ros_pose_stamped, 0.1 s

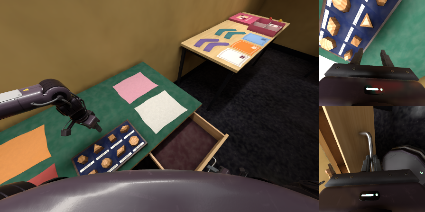R 216 -318 707, 53 48 -69, -51 -47 -72, 10. L 380 349 943, 0 0 -100, 30 95 0, 53. Base. Head 0 54. Camera 127 0 1507, 58 0 -82, 0 -100 0
right_pose: {position: {x: 0.2156, y: -0.3176, z: 0.7069}, orientation: {x: -0.842, y: 0.370, z: -0.160, w: 0.358}}
right_gripper: {position: 0.0096}
left_pose: {position: {x: 0.3796, y: 0.3488, z: 0.9427}, orientation: {x: -0.151, y: -0.989, z: -0.001, w: 0.002}}
left_gripper: {position: 0.0526}
base: {forward: 0.0000, left: 0.0000, turn_left: 0.000}
head: {pan: 0.001, tilt: 0.951}

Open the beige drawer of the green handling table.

right_pose: {position: {x: 0.2084, y: -0.3217, z: 0.7065}, orientation: {x: -0.843, y: 0.373, z: -0.157, w: 0.355}}
right_gripper: {position: 0.0000}
left_pose: {position: {x: 0.3794, y: 0.3488, z: 0.9428}, orientation: {x: -0.151, y: -0.989, z: 0.000, w: 0.002}}
base: {forward: -0.0001, left: 0.0000, turn_left: -0.001}
head: {pan: -0.001, tilt: 0.950}
